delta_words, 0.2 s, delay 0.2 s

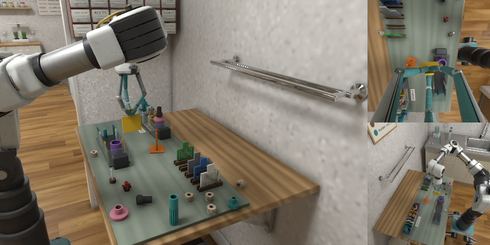R -191 343 945, 1 100 0, -100 1 6, 2, tips 0 -4 199, 5 3 198, -10 6 199. Base. Camera 1332, 0 38 93, 100 0 0

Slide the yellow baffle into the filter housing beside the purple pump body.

R left 77 down 22 away 22 tipaway 0 close 2t500508497i490494496m512491495 B500500500
